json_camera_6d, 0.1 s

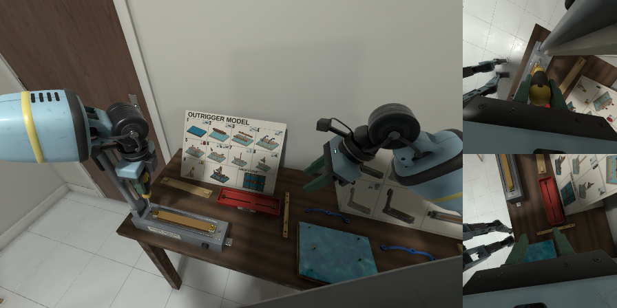R 205 67 488, -44 57 69, 30 -63 72, 50. L -251 85 533, -15 72 68, 7 -68 73, 33. Base. Head -10 41. Camera 642, 0 -75 -66
{"right": {"position": [0.205, 0.067, 0.488], "rotation": [-0.845, -0.523, -0.107, 0.300, -0.631, 0.716], "gripper": 0.050}, "left": {"position": [-0.251, 0.085, 0.533], "rotation": [-0.987, -0.153, -0.052, 0.065, -0.676, 0.734], "gripper": 0.033}, "base": [0.000, 0.000, 0.000], "head": [-0.182, 0.715]}

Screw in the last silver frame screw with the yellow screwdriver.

{"right": {"position": [0.205, 0.067, 0.488], "rotation": [-0.845, -0.523, -0.107, 0.300, -0.631, 0.716], "gripper": 0.060}, "left": {"position": [-0.252, 0.090, 0.537], "rotation": [-0.978, -0.207, 0.002, 0.142, -0.663, 0.735], "gripper": 0.000}, "base": [0.000, 0.000, 0.000], "head": [-0.183, 0.714]}
